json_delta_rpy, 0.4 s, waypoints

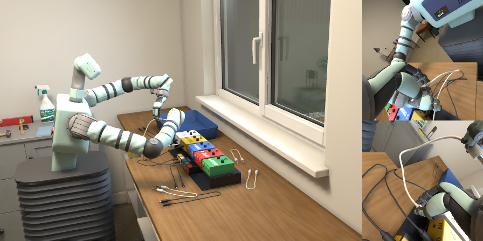R 536 -27 86, 3 0 -100, -8 100 0, 6, tips 12 28 106, 20 45 106, 6 49 106. L 492 19 226, -1 0 -100, 58 82 -1, 7, tips 13 -28 104, 21 -45 105, 6 -49 105. Base. Camera 51 -1932 804, 27 92 -29, 95 -29 -5

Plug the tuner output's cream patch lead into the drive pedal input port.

{"right": {"position": {"x": -0.1, "y": -1.5, "z": -0.4}, "rotation": {"roll": -0.1, "pitch": 0.3, "yaw": 0.5}, "grip": 0.00, "thumb": {"thumb_x": 3.0, "thumb_y": 24.2, "thumb_z": -9.0}, "index": {"index_x": -1.9, "index_y": -11.5, "index_z": -4.0}, "middle": {"middle_x": -1.0, "middle_y": -11.8, "middle_z": -5.5}}, "left": {"position": {"x": -0.6, "y": -1.9, "z": 0.0}, "grip": 0.00, "thumb": {"thumb_x": 1.8, "thumb_y": -17.6, "thumb_z": -6.6}, "index": {"index_x": -2.5, "index_y": 8.1, "index_z": -3.5}, "middle": {"middle_x": -1.3, "middle_y": 8.6, "middle_z": -3.9}}, "base": {"forward": -0.1, "left": 0.0, "turn_left": 0.0}}
